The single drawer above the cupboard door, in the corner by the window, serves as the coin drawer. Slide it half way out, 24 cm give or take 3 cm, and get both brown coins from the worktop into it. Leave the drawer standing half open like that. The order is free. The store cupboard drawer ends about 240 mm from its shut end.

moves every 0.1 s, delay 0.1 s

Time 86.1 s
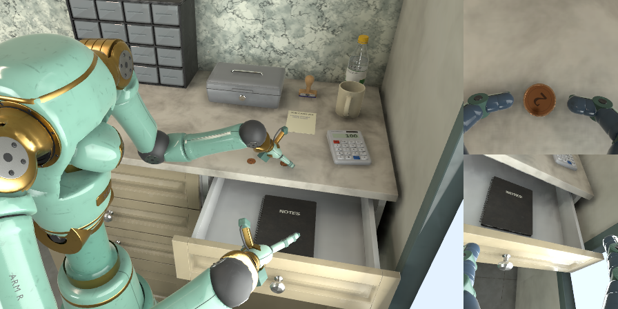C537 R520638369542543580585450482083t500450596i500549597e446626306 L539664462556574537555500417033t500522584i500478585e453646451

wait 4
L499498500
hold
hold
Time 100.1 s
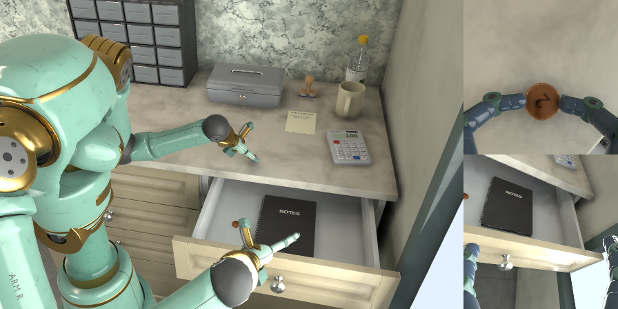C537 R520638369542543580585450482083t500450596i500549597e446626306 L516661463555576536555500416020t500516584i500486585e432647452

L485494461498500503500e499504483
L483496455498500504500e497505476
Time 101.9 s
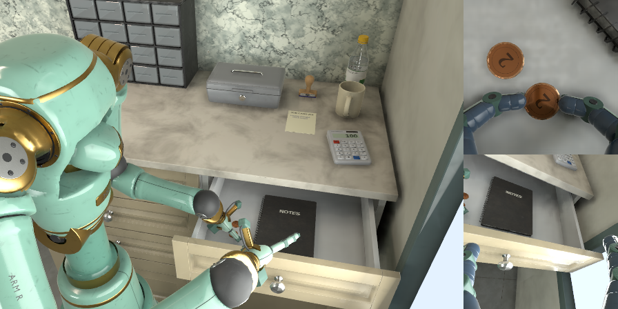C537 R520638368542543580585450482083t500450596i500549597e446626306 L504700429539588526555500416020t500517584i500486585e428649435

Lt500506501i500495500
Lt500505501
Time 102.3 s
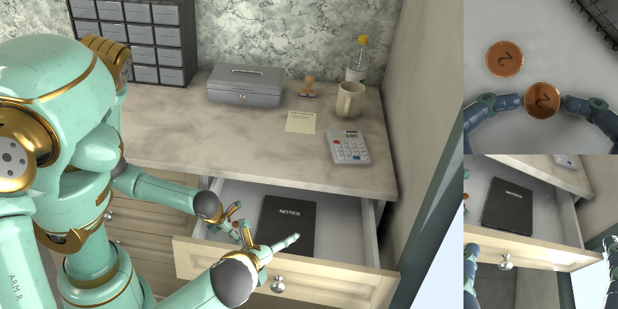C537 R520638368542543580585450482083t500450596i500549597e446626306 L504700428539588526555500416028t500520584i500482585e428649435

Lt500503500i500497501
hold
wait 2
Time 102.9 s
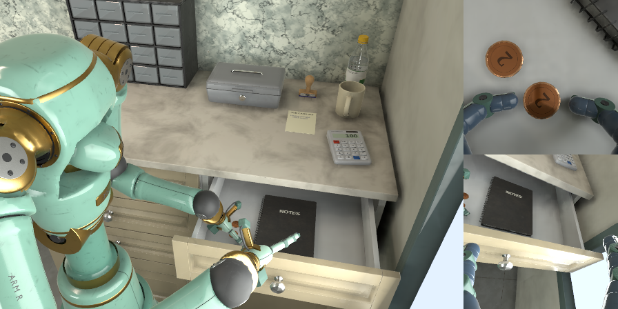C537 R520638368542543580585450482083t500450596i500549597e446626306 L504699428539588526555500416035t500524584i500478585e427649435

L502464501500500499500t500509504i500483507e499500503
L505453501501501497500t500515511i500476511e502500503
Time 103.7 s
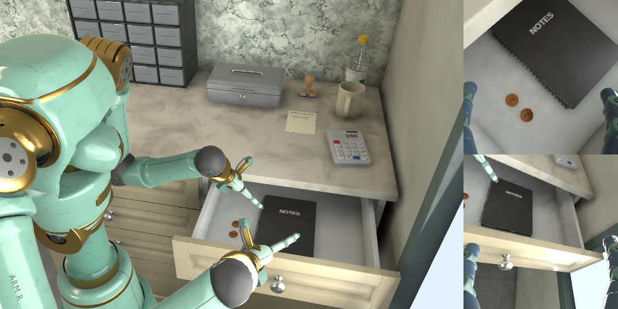C537 R520638368542543580585450482083t500450596i500549597e446626306 L514661428552580530550499413083t500549597i500450596e434650435

L513462500503502495500e525499497
L508475500502502496500e518499498
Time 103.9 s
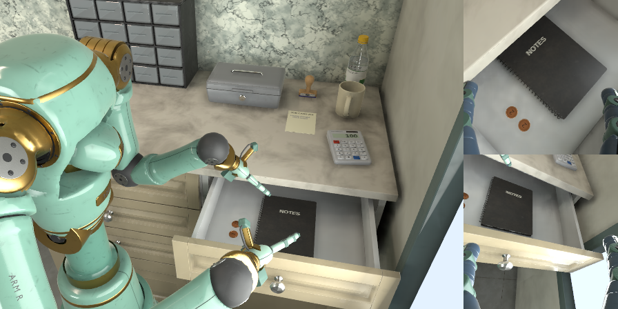C537 R520638368542543580585450482083t500450596i500549597e446626306 L517651428557576532549500413083t500550597i500450597e440650434

L503487501e509499499
hold
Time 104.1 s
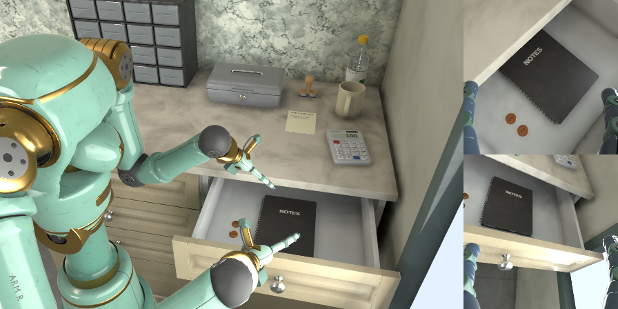C537 R520638368542543580585450482083t500450596i500549597e446626306 L519646428559574532548500412083t500550597i500450597e445649434

hold
hold
L500500500
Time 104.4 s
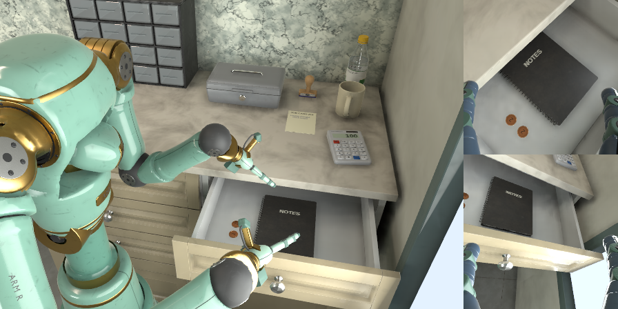C537 R520638368542543580585450482083t500450596i500549597e446626306 L519646428559574532548500412083t500550597i500450597e445649434

hold
hold
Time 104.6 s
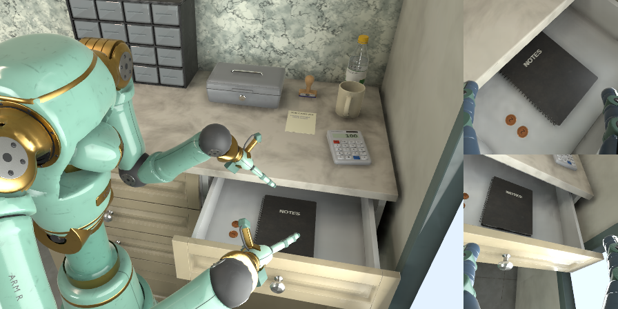C537 R520638368542543580585450482083t500450596i500549597e446626306 L519646428559574532548500412083t500550597i500450597e445649434

hold
hold
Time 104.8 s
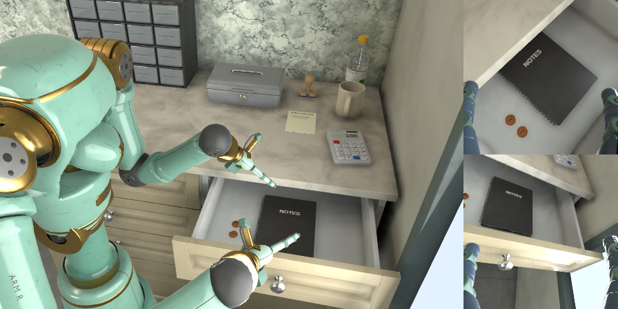C537 R520638368542543580585450482083t500450596i500549597e446626306 L519646428559574532548500412083t500550597i500450597e445649434

hold
hold
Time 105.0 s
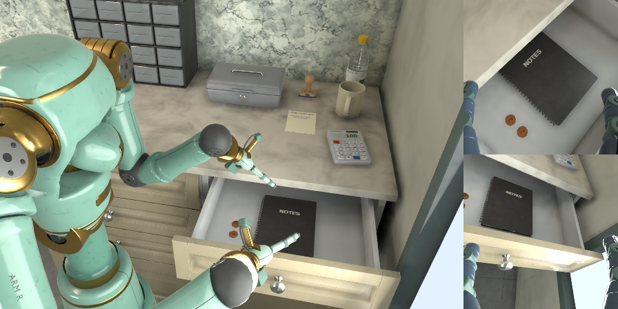C537 R520638368542543580585450482083t500450596i500549597e446626306 L519646428559574532548500412083t500550597i500450597e445649434

hold
hold
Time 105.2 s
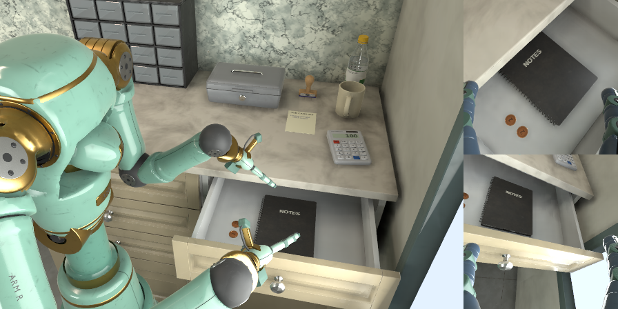C537 R520638368542543580585450482083t500450596i500549597e446626306 L519646428559574532548500412083t500550597i500450597e445649434

hold
hold
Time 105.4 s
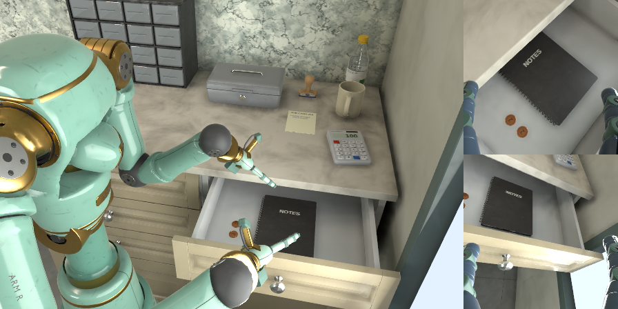C537 R520638368542543580585450482083t500450596i500549597e446626306 L519646428559574532548500412083t500550597i500450597e445649434

done
